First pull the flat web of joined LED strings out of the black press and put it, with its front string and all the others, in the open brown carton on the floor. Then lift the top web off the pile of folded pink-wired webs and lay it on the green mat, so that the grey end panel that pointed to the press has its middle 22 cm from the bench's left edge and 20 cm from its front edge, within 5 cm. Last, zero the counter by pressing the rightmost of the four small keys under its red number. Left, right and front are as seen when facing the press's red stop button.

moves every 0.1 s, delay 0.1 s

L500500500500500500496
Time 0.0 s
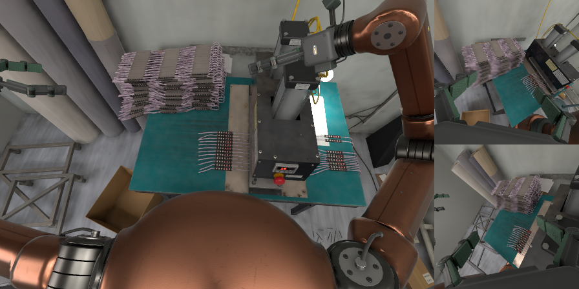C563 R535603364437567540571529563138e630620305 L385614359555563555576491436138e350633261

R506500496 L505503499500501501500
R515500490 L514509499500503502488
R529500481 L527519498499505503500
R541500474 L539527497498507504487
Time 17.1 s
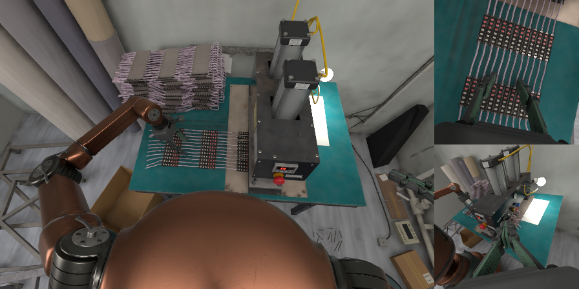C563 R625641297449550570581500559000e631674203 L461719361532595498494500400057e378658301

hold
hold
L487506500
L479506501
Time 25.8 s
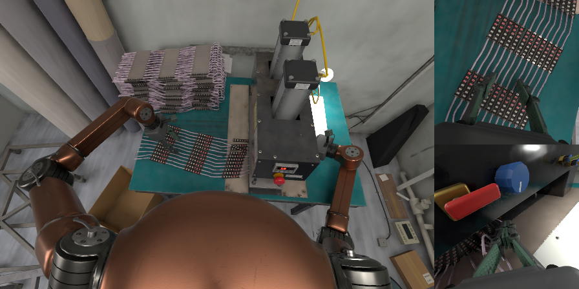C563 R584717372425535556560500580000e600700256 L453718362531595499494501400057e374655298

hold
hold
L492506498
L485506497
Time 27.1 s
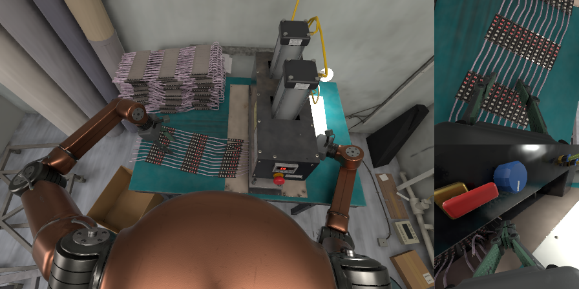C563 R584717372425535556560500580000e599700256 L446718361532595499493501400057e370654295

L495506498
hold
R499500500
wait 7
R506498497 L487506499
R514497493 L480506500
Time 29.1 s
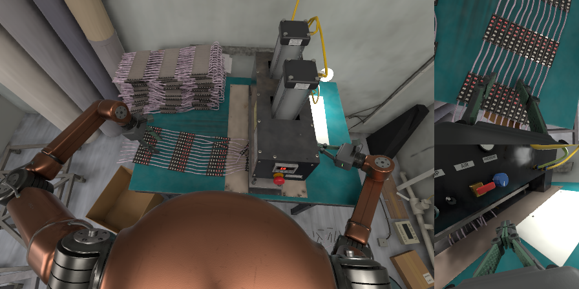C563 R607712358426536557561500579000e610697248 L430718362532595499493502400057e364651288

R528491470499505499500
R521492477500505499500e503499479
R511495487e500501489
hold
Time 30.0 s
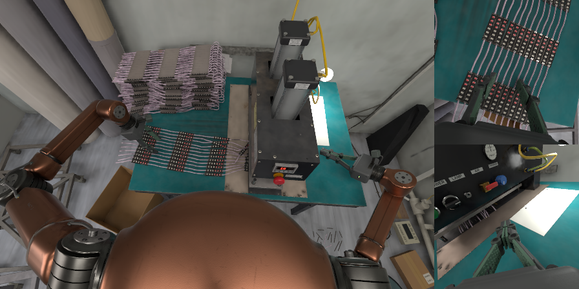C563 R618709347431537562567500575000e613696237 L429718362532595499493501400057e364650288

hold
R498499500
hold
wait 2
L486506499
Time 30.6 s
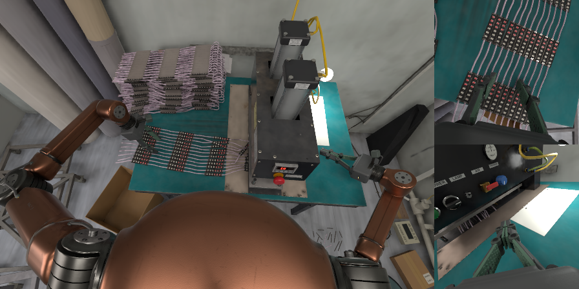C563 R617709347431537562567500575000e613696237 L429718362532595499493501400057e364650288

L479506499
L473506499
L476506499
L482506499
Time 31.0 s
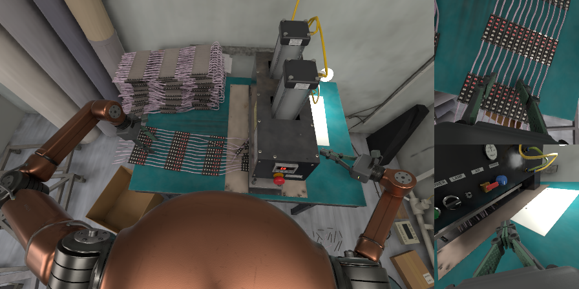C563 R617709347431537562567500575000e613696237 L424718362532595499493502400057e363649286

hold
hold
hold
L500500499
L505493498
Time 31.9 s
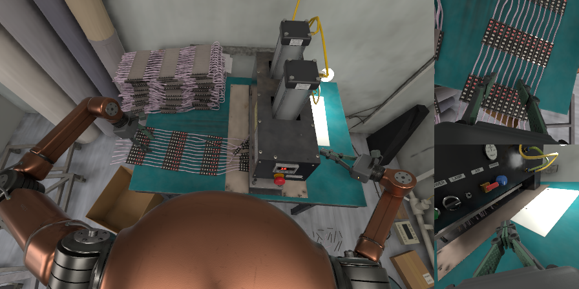C563 R618709347431537562567500575000e613696236 L424713361531595498494500400057e362646286

L465492478486472479500
L458498473483465474500
R500500500 L454500471480459470500
L452500471478455468500e490517434
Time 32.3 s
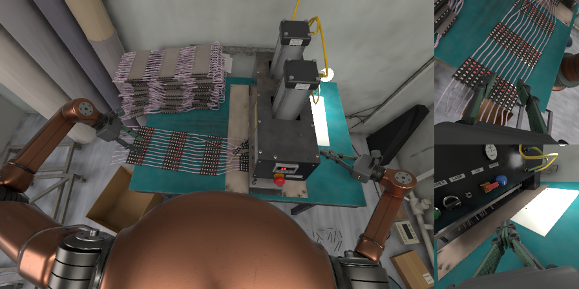C563 R618709347431537562567500575000e613696236 L416707356548588497517488402057e356644273

L452501471477454467500e495520432
L451501471478453466500
L450501470478453466500
L449501470478454466500
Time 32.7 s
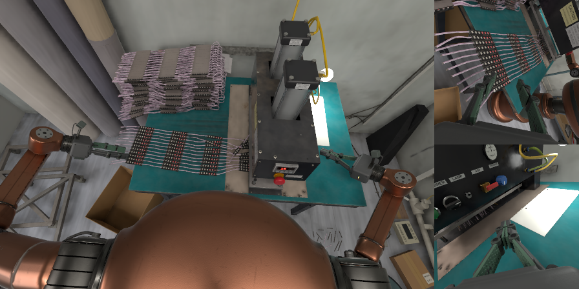C563 R618709347431537562567500575000e613696236 L397707344579560515554445436057e353650249

L448504470478456467500
L451510472479460468500
L463526479481470469500
L477540486484481470500
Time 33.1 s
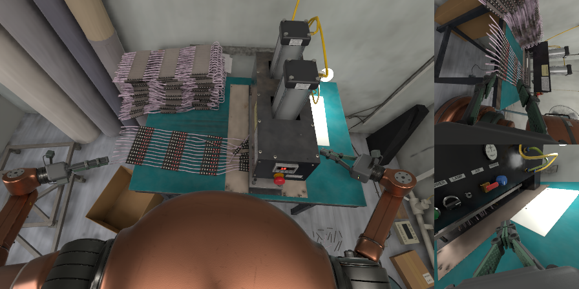C563 R618709347431537562567500575000e613696237 L379708334581535547546412486057e357656226

L489544494489489474500
L495537498492494480500
L499522499496497489500
hold
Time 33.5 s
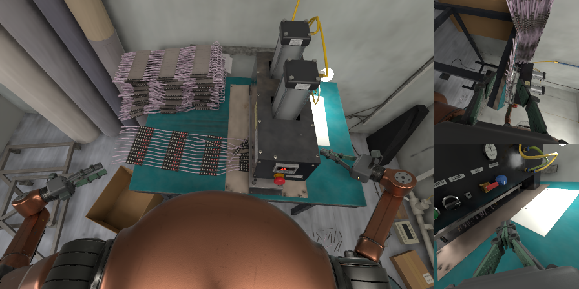C563 R618709347431537562567500575000e613696236 L373722330580516558515401506057e364669228

hold
hold
L507500505499500500497
L515500511500500500494
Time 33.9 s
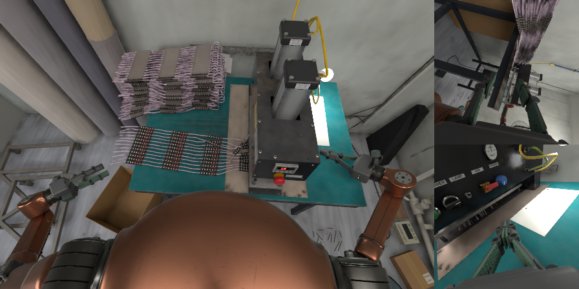C563 R618709347431537562567500575000e613696236 L373724330580514559511401508057e365672230

L524500517500500500500
L528499520500500500497
L531499522
L532499523500500500497
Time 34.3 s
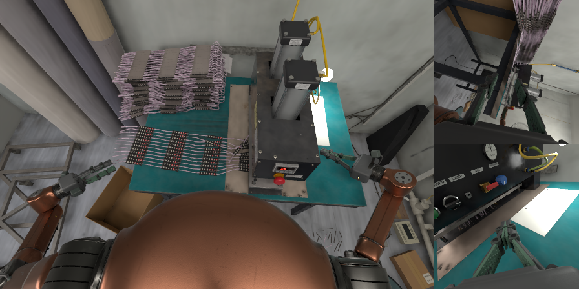C563 R618709347431537562567500575000e613696236 L379724335580514559511401508048e366673230

L532499523
L532498523500500500497
L532499522
L531499522
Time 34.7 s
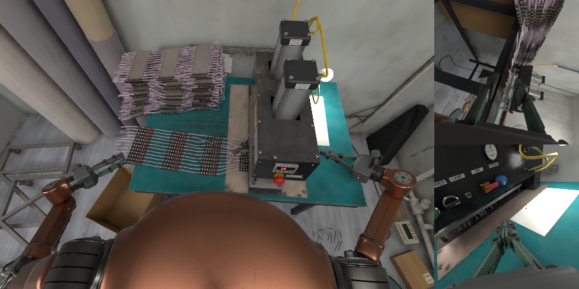C563 R618709347431537562567500575000e613696236 L393724345580514558511401508042e368676232

L526499519
L521499516
L513500509
L506500504500500501497
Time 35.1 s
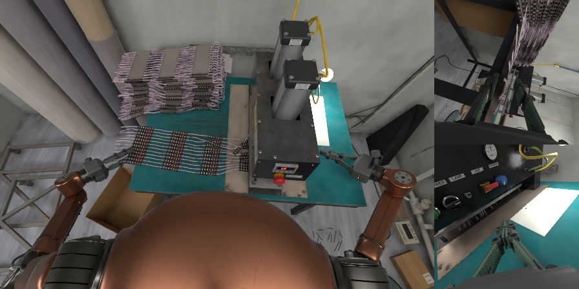C563 R618709347431537562567500575000e613696236 L402724351580514558511401508042e370678236

hold
hold
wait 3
L500500499500500499461
hold
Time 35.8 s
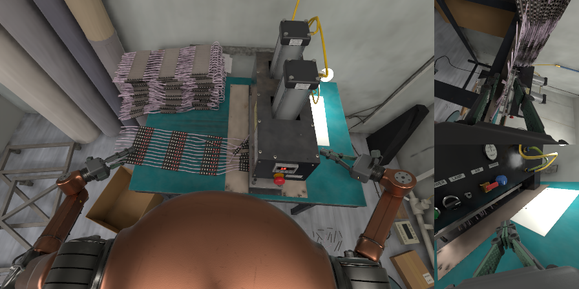C563 R618709347431537562567500575000e613696236 L403724352580514558512401508039e370679236

hold
hold
hold
hold
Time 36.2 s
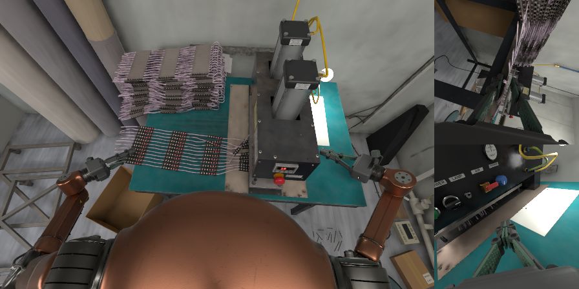C563 R618709347431537562567500575000e613696236 L403724352580514558511401508019e371679236

hold
hold
hold
hold
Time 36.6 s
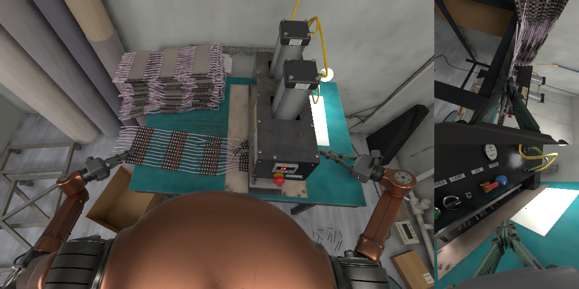C563 R618709347431537562567500575000e613696237 L403723352580512558510401507003e371679236

hold
hold
L489502500499498502500
L478499500500497501500
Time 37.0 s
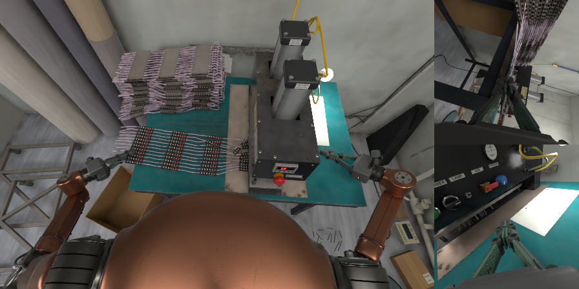C563 R618709347431537562567500575000e613696237 L403723352580511558509401507002e371679236

L465497500501495500500
L460494500501495499500
L458492500502495498500
L459489500502495497500
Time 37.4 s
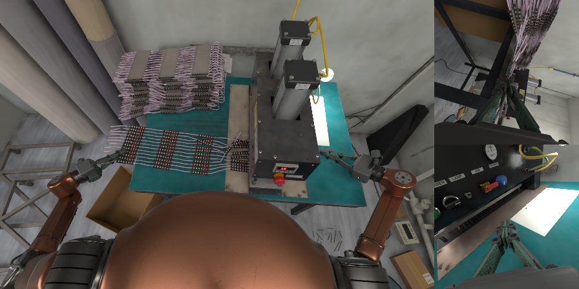C563 R618709347431537562567500575000e613696236 L391721352577510562508401506002e370678236

L458485499503494497500
L457478499503494497500
L458467497502495498500
L461456497502496498500
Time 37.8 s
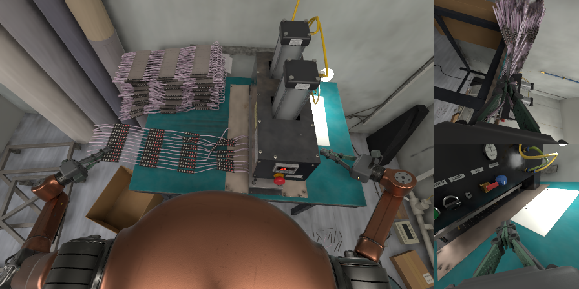C563 R618709347431537562567500575000e613696236 L376715351573506568504400504002e368676238

L469444495501497499500
L475436494501498499500
L480429493
L481427493
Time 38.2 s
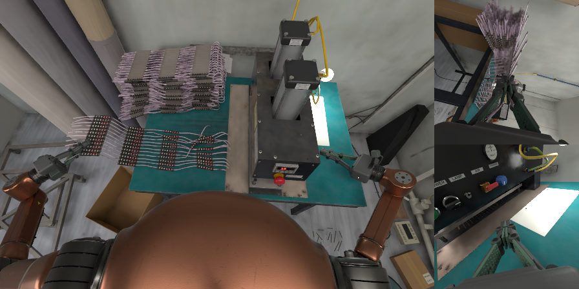C563 R618709347431537562567500575000e613696236 L365698350571505570504400503002e362667232

L482427493501500499500
L482427493
L482427493501499499500
L482427493
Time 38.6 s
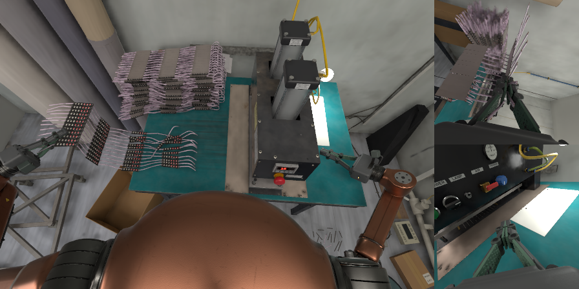C563 R618709347431537562567500575000e613696236 L358669347571504571503400503002e355653226

L483427493
L483427493
L482427494
L482427493501500499500
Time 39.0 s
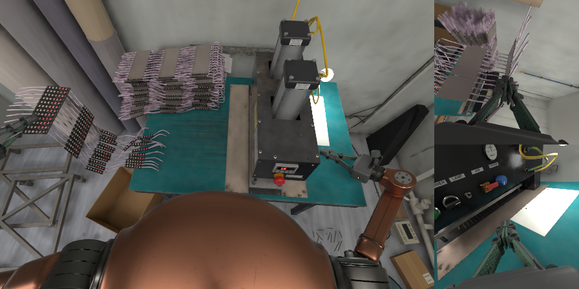C563 R618709347431537562567500575000e613696236 L351642344570505571503400503002e351639222

L482426493501499499500e493464501
L482427493
L483429494
L485435494
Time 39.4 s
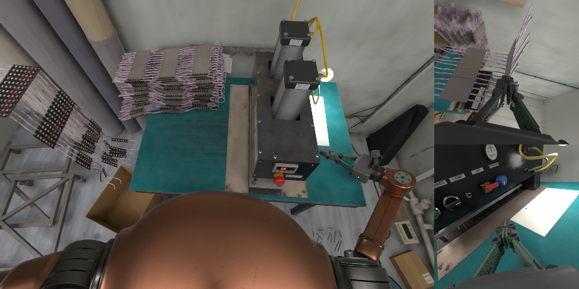C563 R618709347431537562567500575000e613696237 L344616342569505572503400503002e348626223

L488447495
L491461496501499499500
L495478498
hold
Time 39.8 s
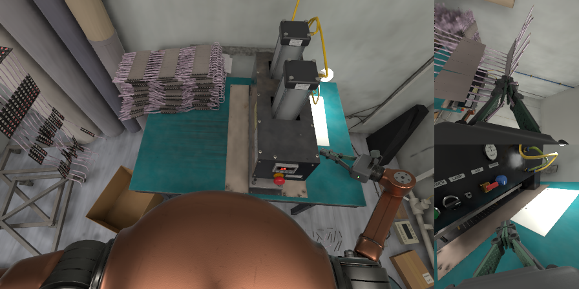C563 R618709347431537562567500575000e613696237 L340598340569505572503400503002e347617226

hold
hold
hold
hold
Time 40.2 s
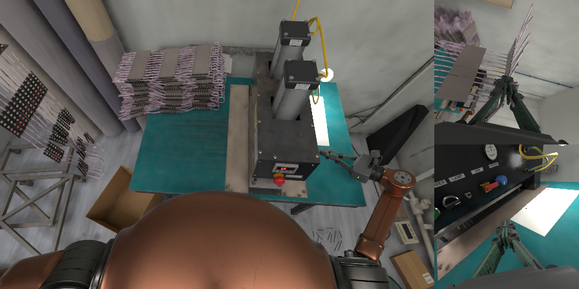C563 R618709347431537562567500575000e613696237 L340597340569504573503400503002e347617226

hold
hold
hold
hold
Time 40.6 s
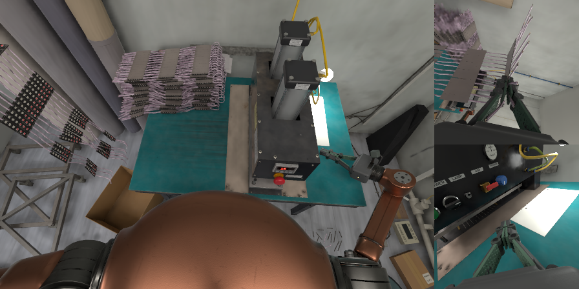C563 R618709347431537562567500575000e613696237 L340597340569504572503400503002e347617226

L500499499501500499500
hold
hold
hold
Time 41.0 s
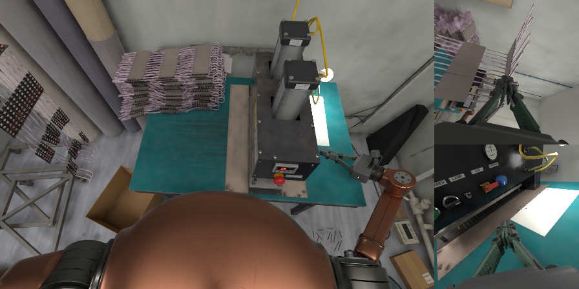C563 R618709347431537562567500575000e613696237 L340597340569504573502400503002e347617226

hold
hold
hold
hold
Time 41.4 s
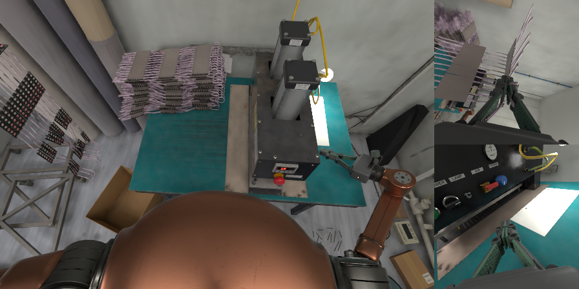C563 R618709347431537562567500575000e613696237 L340597340569503572502400502002e347617226

hold
hold
hold
hold
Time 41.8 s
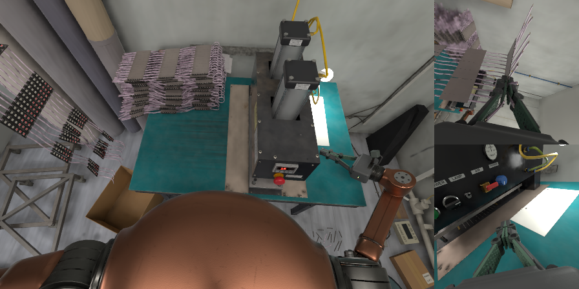C563 R618709347431537562567500575000e613696237 L340597340569503572502400502002e347617226

hold
hold
hold
L501499500
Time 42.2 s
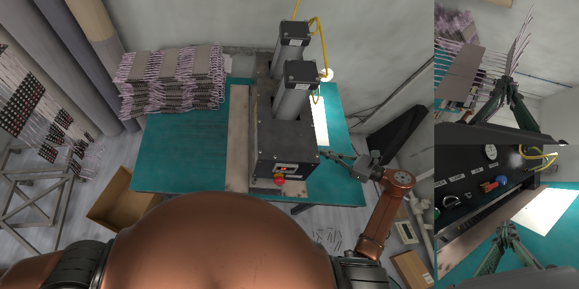C563 R618709347431537562567500575000e613696237 L340597340569503572502400502002e347617226

hold
hold
hold
hold
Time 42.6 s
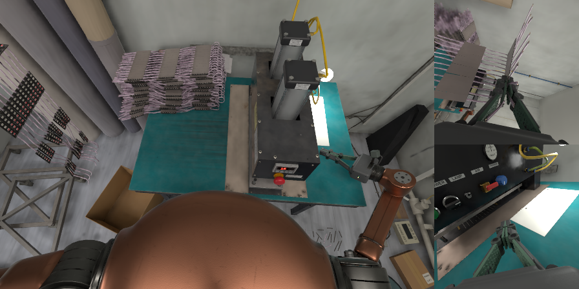C563 R618709347431537562567500575000e613696237 L340597340569503573502400502002e347617226

hold
hold
hold
hold
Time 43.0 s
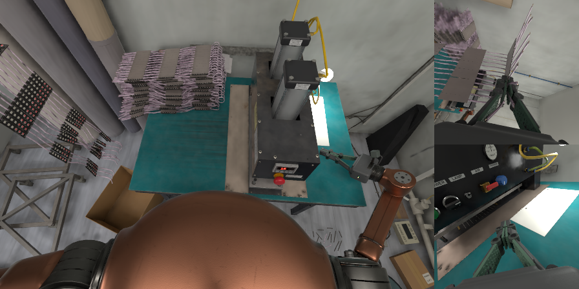C563 R618709347431537562567500575000e613696237 L340597340569503572502400502002e347617226

R504492492 L501509497500500504500
R509484484499501500500 L502522495499500510500
R515473473499503499500e506497489 L503540490499500517500e503500484
R518466466499503499500e509494473 L504553487498499523500e504500478
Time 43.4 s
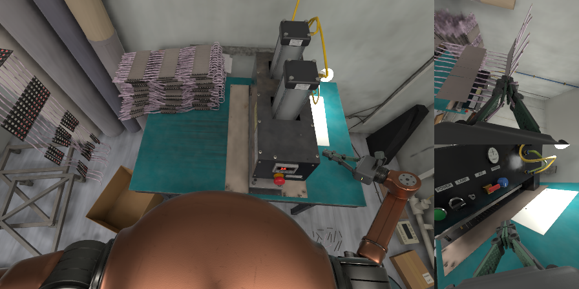C563 R620706344432538562567500574000e614696234 L340602339568510572510401503002e347617224

R518460463499504499500e512491468 L505564485497499529500
R517458461498504499500e515488466 L506569484497499532500e507511472
R513456463498504499500e511488471 L506571483497500534500e508517471
R509454464498503499500e511487473 L506573484496500534500e510523471
